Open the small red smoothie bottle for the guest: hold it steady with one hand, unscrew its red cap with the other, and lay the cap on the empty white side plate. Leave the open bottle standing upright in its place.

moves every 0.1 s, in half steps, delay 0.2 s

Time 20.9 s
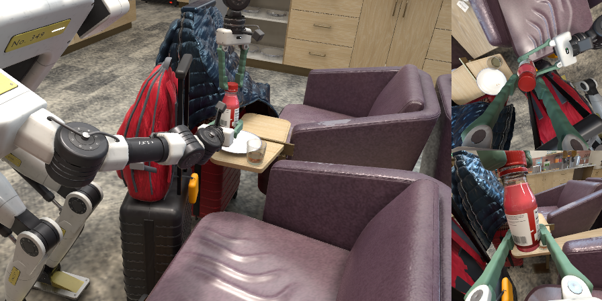C530 R512652557532518593595496469051e430616437 L510622558501599489425494434039e475530629

L501498498499400512500
L501498498499400512500
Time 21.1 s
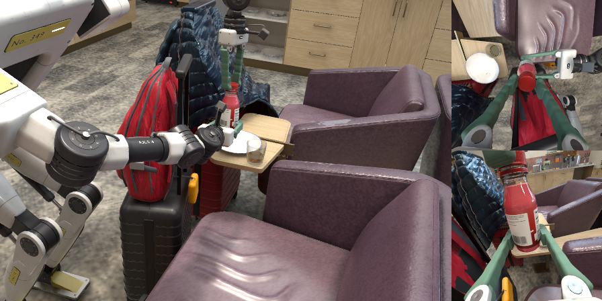C530 R512652557532518593595496469051e430616437 L510622558501599489453490412039e476531630

L500498500498402511500e504512501
L502500501499402509500
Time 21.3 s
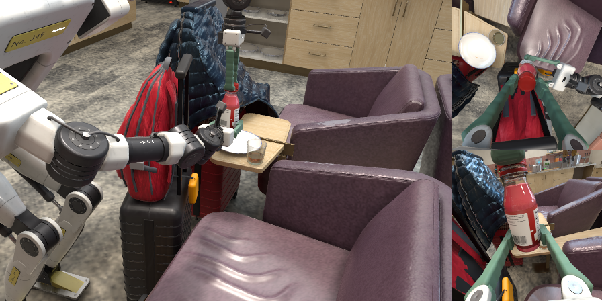C530 R512652557532518593595496469051e430616437 L510622558501599489488489401039e476533630

L502500501498402511500
L502498501499402512500e506512499
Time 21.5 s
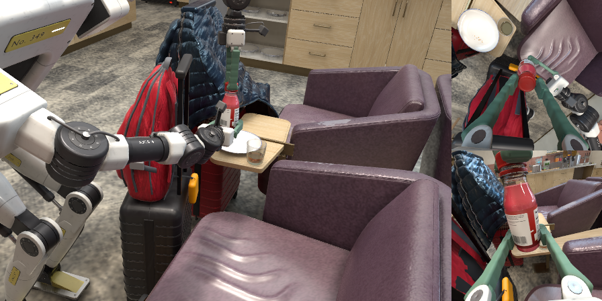C530 R512652557532518593595496469051e430616437 L510622558501599489524489404039e477534630

L502498501499402512500
L502500501498404511500
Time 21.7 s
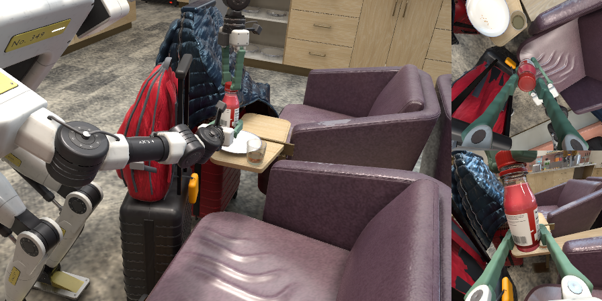C530 R512652558531519593595496469051e430616438 L510622558501599488557490418039e477535630

L502500501499408509500
L502498501499410509500
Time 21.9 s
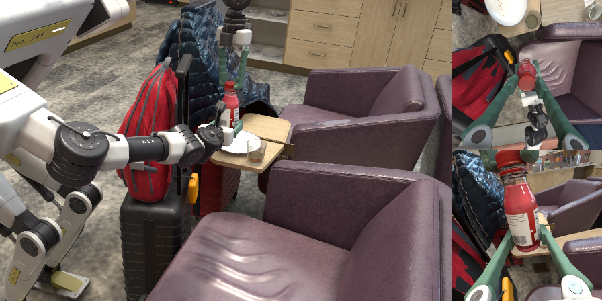C530 R512652558531519593595496469051e430616437 L510621558501599489582493444039e477536630

L500498500499410509500
L502500501498408511500e496490499
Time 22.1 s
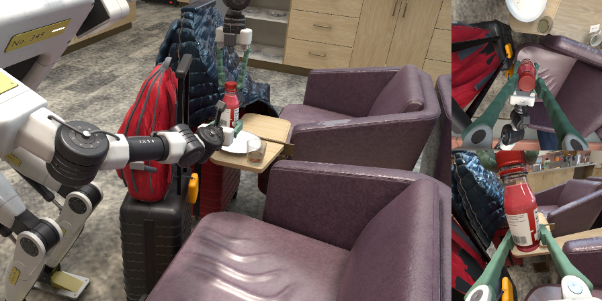C530 R512652558531519593595496469051e430616437 L510621558501599489596496474039e478536631

L502500501499406512500
L502498501499404512500
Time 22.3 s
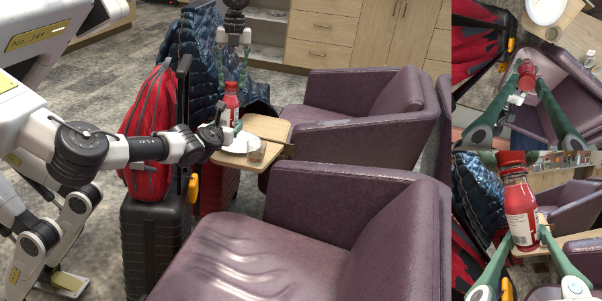C530 R512652558531519593595495469051e430616437 L510621558501599489600499507039e478537631

L500496500499406509500e494486498
L499494502499412509500e483462496
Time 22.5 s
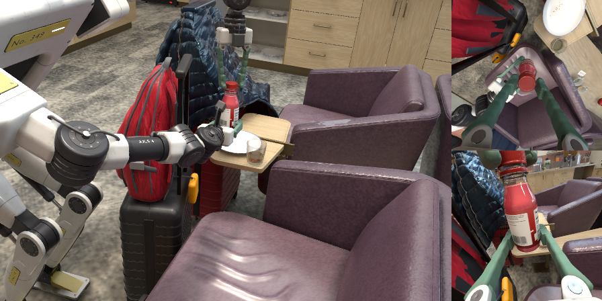C530 R512652558531518593595495469051e430616437 L510621558501599489591504540039e477535630

L499490502499428509500e480454494
L499488502498446506500
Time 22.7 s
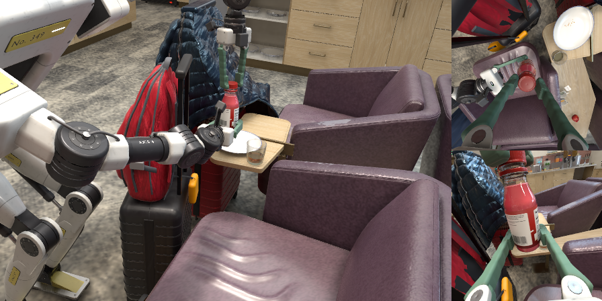C530 R512652558531518593595495469051e430616437 L510621558502599489572507569039e477534630

L500492500499470504500
L500498500499490502500
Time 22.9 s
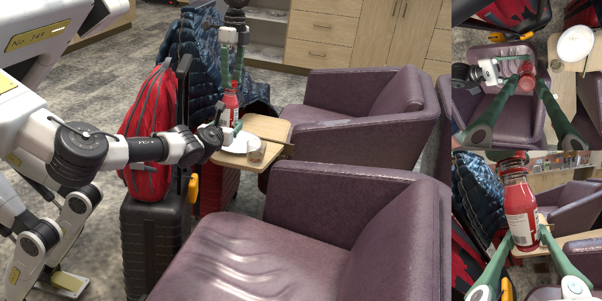C530 R512652558532518593595495469051e430616437 L510620558501599489553509584039e475529629

L500500500500498500500
hold
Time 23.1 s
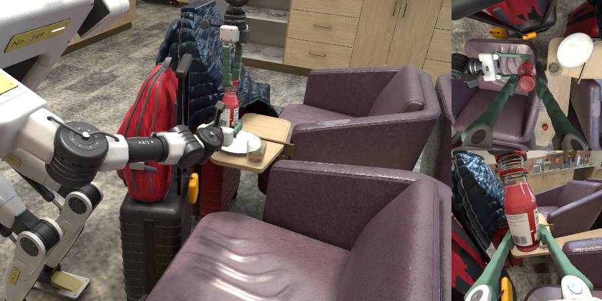C530 R512652558532518593595495469051e430616437 L510619558501599489546510588039e474528629

L500498500
L501486503498508499500
